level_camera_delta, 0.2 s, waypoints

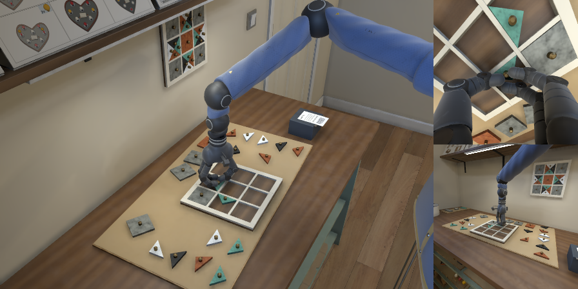R -2 972 1117, -1 100 0, -95 -1 -33, 0, tips 0 -14 159, 15 13 161, -15 2 157. Base. Camera 1004, 0 58 81, 100 1 0

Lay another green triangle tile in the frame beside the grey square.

R500493500500500500505t500496500i500504500m500504500 B500500500
